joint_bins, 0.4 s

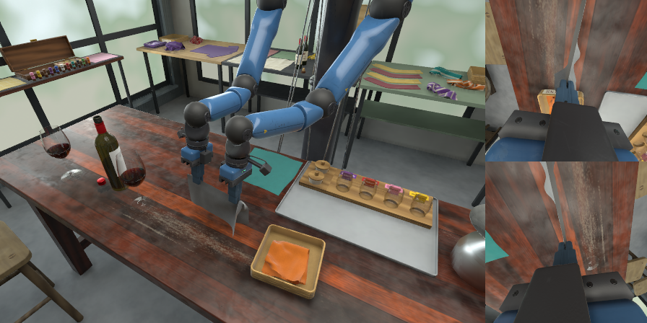R joints -11 38 64 -1 -94 -80, 671 -109 154, 14 0 -99, 99 0 14, 2. L joints -17 41 58 -2 -92 -73, 671 43 153, 14 0 -99, -99 0 -14, 2. Torso joints 746. Base. Camera 1130 426 724, -64 -49 -59, -60 80 -1

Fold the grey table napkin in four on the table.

128 128 128 128 128 128 13 128 127 129 128 128 128 11 128 128 128 128
